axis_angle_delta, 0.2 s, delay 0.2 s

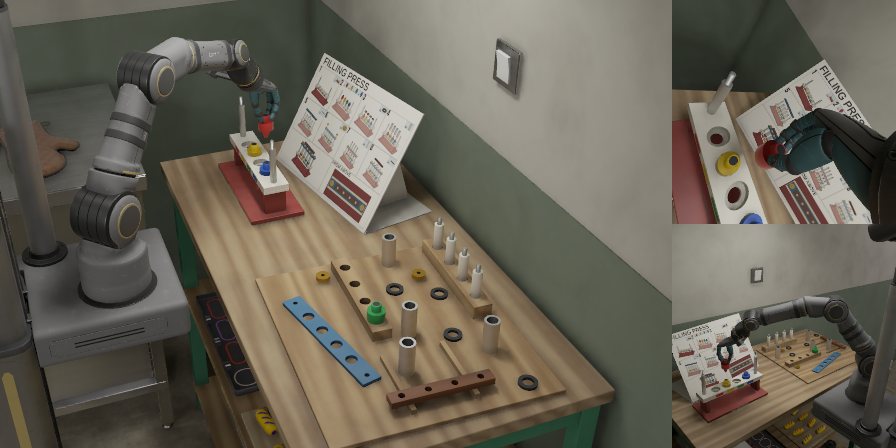R 485 401 194, 0 0 -100, 88 48 0, 13, tips 13 28 105, 18 54 105, 4 52 105. Base. Camera -32 -1399 1085, 30 79 -54, 93 -36 0

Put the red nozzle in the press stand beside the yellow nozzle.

position: -2.4 6.5 -3.6; rotation: 0.33 -0.11 0.94 1.3; gripper: 0.0; thumb: 0.1 1.1 -0.3; index: -0.1 -0.6 -0.2; middle: 0.0 -0.4 -0.1
base: 0.0 0.0 0.0
